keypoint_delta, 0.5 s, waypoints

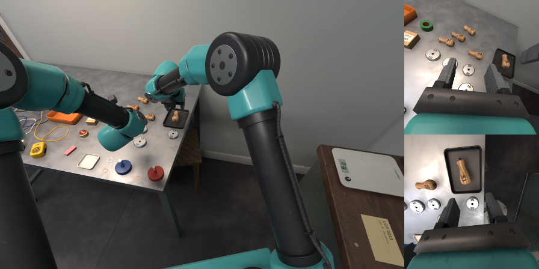R -118 566 668, 2 97 26, 100 0 -9, 55. L -292 555 587, -7 42 90, 100 -3 9, 59. Camera 699, 0 75 66, 100 0 0

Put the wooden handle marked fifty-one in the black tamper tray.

R502490496496500501504500500 L500500500
